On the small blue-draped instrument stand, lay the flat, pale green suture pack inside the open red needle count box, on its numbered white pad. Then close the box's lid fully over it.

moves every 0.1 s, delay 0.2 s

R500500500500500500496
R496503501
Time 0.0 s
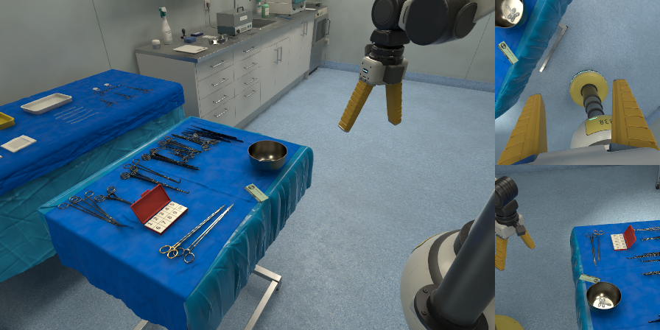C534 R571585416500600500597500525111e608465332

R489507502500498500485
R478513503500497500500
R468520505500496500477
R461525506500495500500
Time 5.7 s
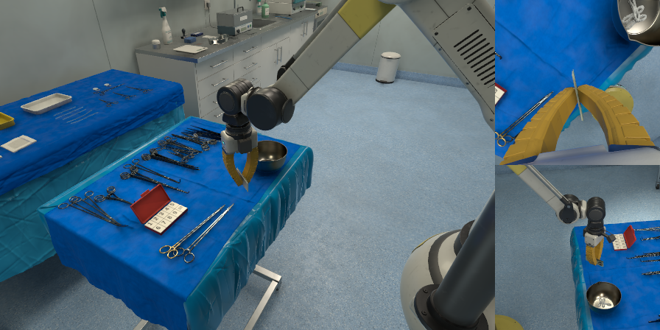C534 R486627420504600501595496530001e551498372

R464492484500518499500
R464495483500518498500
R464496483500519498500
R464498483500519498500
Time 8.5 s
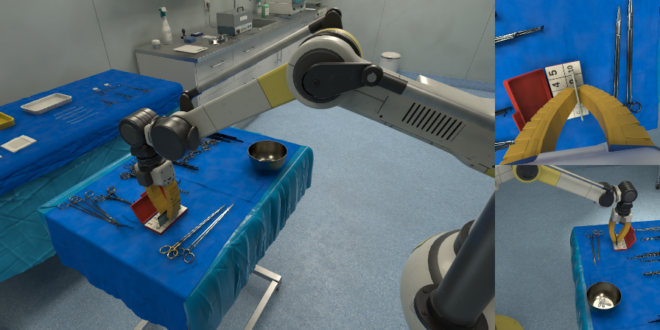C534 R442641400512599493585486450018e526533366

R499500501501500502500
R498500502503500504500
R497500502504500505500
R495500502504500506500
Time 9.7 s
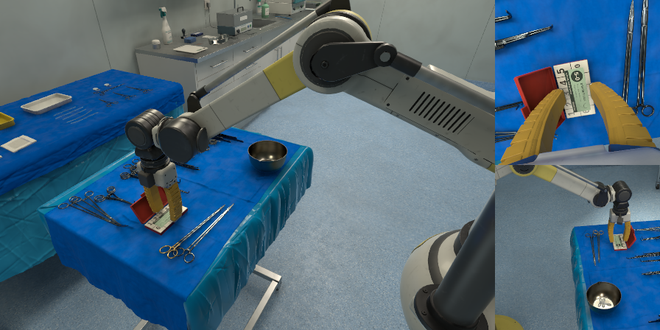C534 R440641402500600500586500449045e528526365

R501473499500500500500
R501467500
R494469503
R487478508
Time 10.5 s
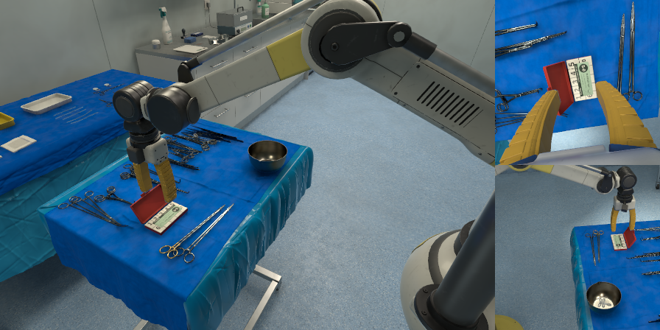C534 R433625405500600500586500449064e528527365

R496523502
R501518499
R505507497
R509495494
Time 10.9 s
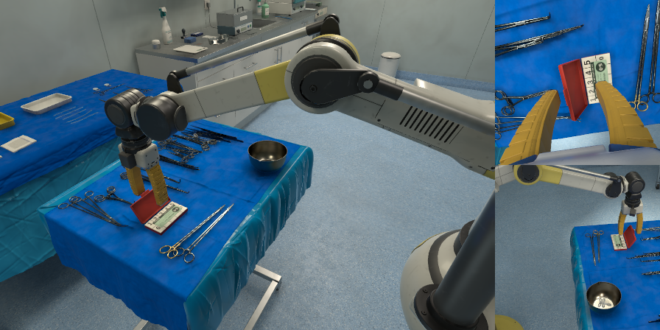C534 R429634408500600500586500449064e525536366

R513489492
R515490491
R517492490
R519494489
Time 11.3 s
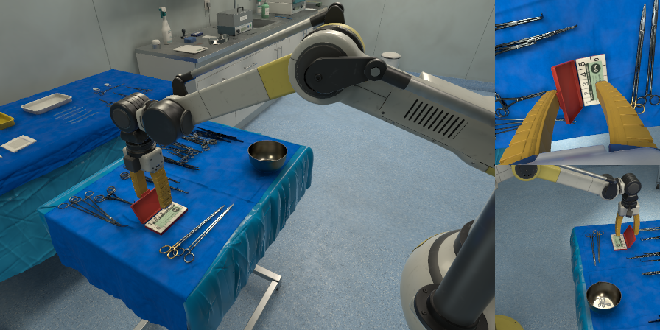C534 R433632405500600500586501449064e528527365

R523498487
R524502485
R524508485
R522514487
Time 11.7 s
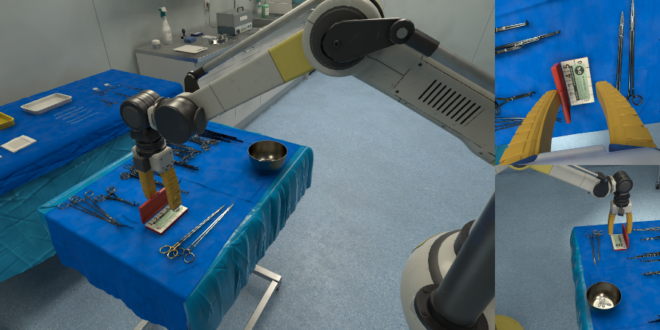C534 R443631400499600501586501449064e532516363

R518520490
R512521492
R508520495
R505517497
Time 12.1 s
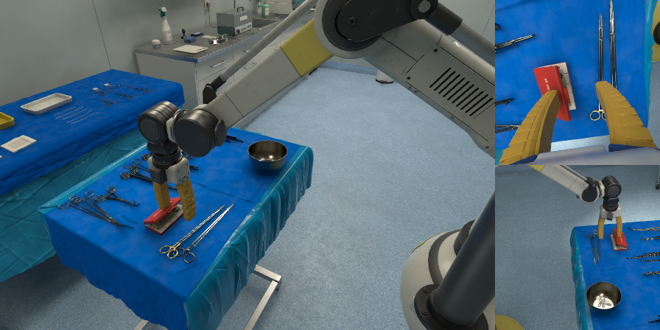C534 R451638395499600501586501449064e533514362

R503511499
hold
hold
hold
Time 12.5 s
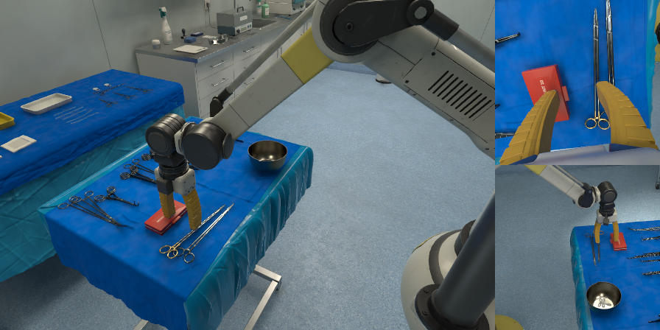C534 R452641394498600501586503449067e532514362

R501499500
R501490500498500497540
R501475499499500498540
R503461498499500499540
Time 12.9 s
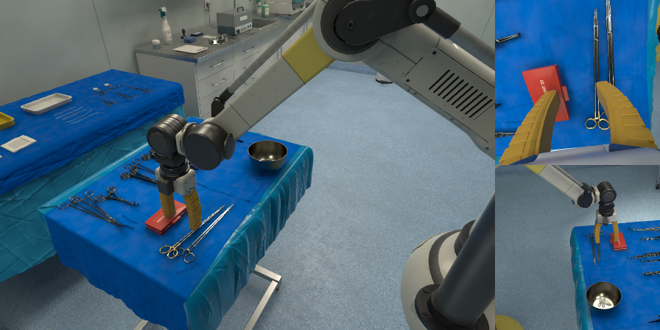C534 R452640394498600501586502449064e533513361

R506455497500500499540
R508458497500500499522
R507467497
R505477498
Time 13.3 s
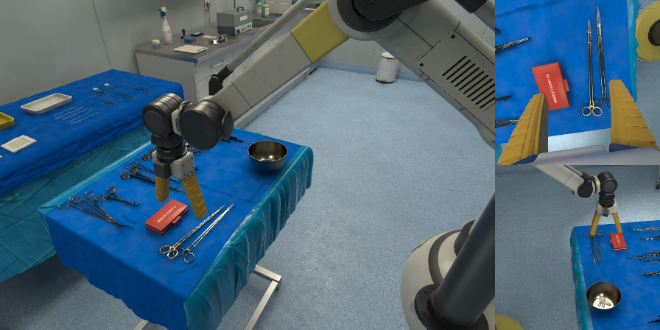C534 R454624394500600500586500450105e539503359

R502488499
hold
R500500500
hold
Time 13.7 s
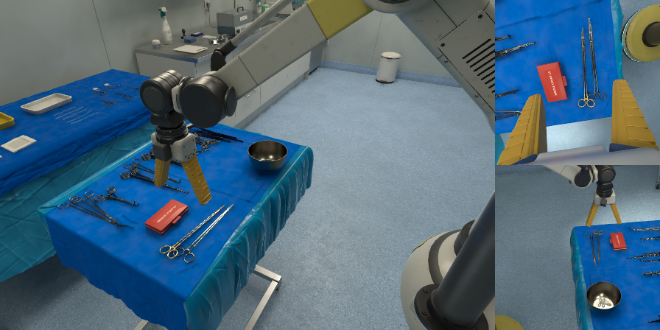C534 R455616393500600500586500449111e542499358

hold
hold
hold
hold
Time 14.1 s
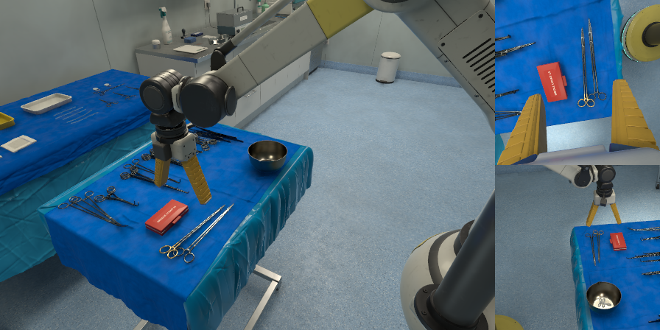C534 R455616393500600500586500450111e542499358

hold
hold
hold
hold
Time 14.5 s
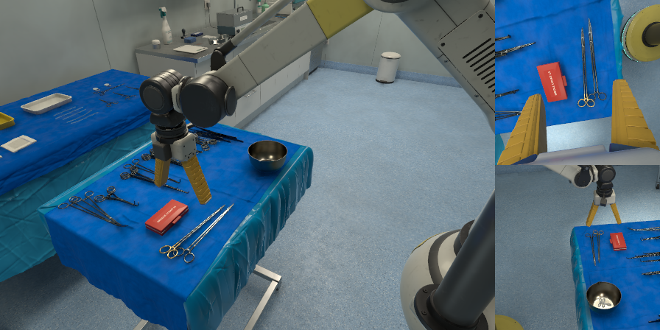C534 R455616393500600500586500450111e542499358

done
